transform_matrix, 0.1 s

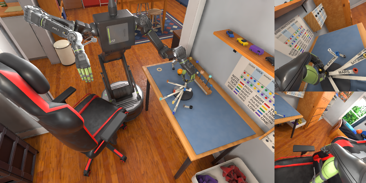R 381 -290 988, 0 0 -100, 100 0 0, 96, tips 15 -12 123, 21 106 124, 4 106 125, -13 107 122, -28 104 102. L 560 355 845, 8 -3 -100, -85 -53 -5, 16, tips 16 -31 125, 24 -61 125, 6 -63 125, -10 -43 56, -22 -42 51. Base. Camera 1154 -287 1604, -62 26 -74, 39 92 -1
right matrix: 0.000 1.000 0.001 0.381 1.000 0.000 0.002 -0.290 0.002 0.001 -1.000 0.988; gripper: 0.096; thumb: 0.015 -0.012 0.123; index: 0.021 0.106 0.124; middle: 0.004 0.106 0.125; ring: -0.013 0.107 0.122; little: -0.028 0.104 0.102
left matrix: 0.528 -0.846 0.078 0.560 -0.846 -0.532 -0.033 0.355 0.069 -0.049 -0.996 0.845; gripper: 0.016; thumb: 0.016 -0.031 0.125; index: 0.024 -0.061 0.125; middle: 0.006 -0.063 0.125; ring: -0.010 -0.043 0.056; little: -0.022 -0.042 0.051
base: 0.000 0.000 0.000

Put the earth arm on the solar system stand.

left matrix: 0.524 -0.848 0.082 0.561 -0.849 -0.528 -0.034 0.355 0.072 -0.051 -0.996 0.828; gripper: 0.001; thumb: 0.018 -0.048 0.120; index: 0.022 -0.052 0.123; middle: 0.006 -0.056 0.122; ring: -0.010 -0.042 0.056
base: 0.000 0.000 -0.001
